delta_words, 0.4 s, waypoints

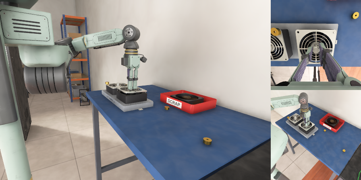R -20 155 735, 0 100 0, 49 0 -87, 20. Base. Camera 255, 0 24 97, 100 -1 0

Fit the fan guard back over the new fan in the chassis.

R down 14 tipaway 0 close 8 B500500500
